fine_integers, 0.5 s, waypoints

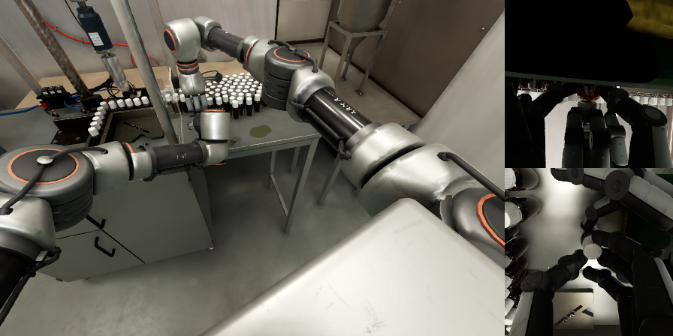R 751 -190 942, 0 0 -100, -98 22 0, 10, tips 0 -10 144, 23 12 146, 0 18 146, -23 -2 142. L 741 -197 907, 84 -9 -53, 9 100 -2, 21, tips 0 20 144, 23 -78 145, 0 -18 145, -23 -79 145. Camera 117 -39 1368, 56 -33 -76, -50 -86 0
75122,-19010,94220,-19636,24497,-23,990,0,-975,14358,2303,1243,14596,0,1785,14601,-2303,-218,14236,74055,-19720,90730,851,21286,-763,2077,0,2004,14375,2303,-7799,14507,0,-1843,14537,-2303,-7872,14475

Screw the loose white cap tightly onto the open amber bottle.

75507,-19527,94195,-10691,29531,-13,0,0,441,13678,2303,253,14200,0,685,14212,-2303,-264,14181,74028,-19747,90734,846,21289,-766,625,0,-947,12849,2303,-7760,14524,0,2524,11864,-2303,-7834,14492
